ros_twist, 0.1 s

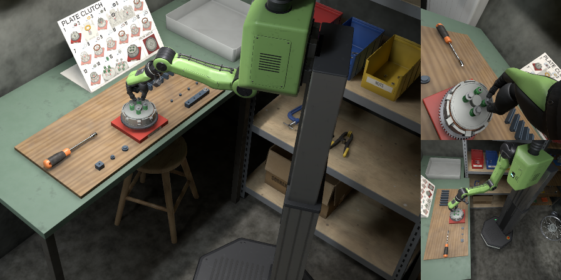R 526 -213 971, 0 -10 -99, 100 -1 0, 3, tips 8 34 125, 19 60 126, 6 45 77, -10 41 68. Base. Camera -66 1321 2317, 15 -71 -69, -97 -24 4

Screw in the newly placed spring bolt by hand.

twist: {linear: {x: 0.000, y: 0.000, z: 0.000}, angular: {x: 0.00, y: 0.00, z: 0.00}}
gripper: {position: 0.000}
thumb: {thumb_x: 0.000, thumb_y: 0.000, thumb_z: 0.000}
index: {index_x: -0.010, index_y: 0.005, index_z: -0.001}
middle: {middle_x: 0.000, middle_y: 0.000, middle_z: 0.000}
ring: {ring_x: 0.000, ring_y: 0.000, ring_z: 0.000}
cmd_vel: {linear: {x: 0.000, y: 0.000}, angular: {z: 0.00}}
